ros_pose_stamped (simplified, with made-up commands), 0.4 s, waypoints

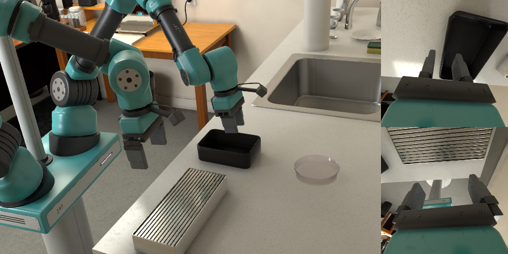R 540 -250 181, 9 0 -100, 0 -100 0, 94. L 639 92 74, 17 -3 -98, -12 -99 1, 38. Camera 987 -1039 715, -35 81 -47, 93 35 -10
right_pose: {position: {x: 0.5395, y: -0.2501, z: 0.1809}, orientation: {x: -0.999, y: 0.002, z: -0.046, w: 0.001}}
right_gripper: {position: 0.0940}
left_pose: {position: {x: 0.6390, y: 0.0921, z: 0.0738}, orientation: {x: 0.994, y: -0.060, z: 0.088, w: 0.009}}
left_gripper: {position: 0.0380}

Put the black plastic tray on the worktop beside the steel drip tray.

right_pose: {position: {x: 0.5395, y: -0.2502, z: 0.1808}, orientation: {x: -0.999, y: 0.002, z: -0.046, w: 0.001}}
left_pose: {position: {x: 0.6387, y: 0.0944, z: 0.0349}, orientation: {x: 0.994, y: -0.061, z: 0.088, w: 0.007}}
left_gripper: {position: 0.0280}
